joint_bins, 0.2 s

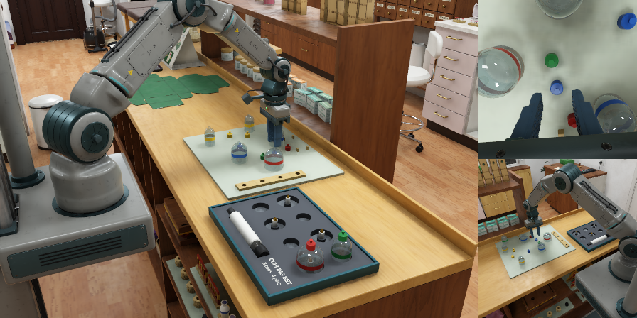R joints -28 50 -11 82 12 49 14, 621 220 63, 0 0 -100, 0 100 0, 34. Torso joints 575. Base. Camera 34 -975 649, 33 84 -44, 93 -38 -2

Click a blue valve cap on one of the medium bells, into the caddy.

129 136 130 127 129 120 127 78 128 128 128 128
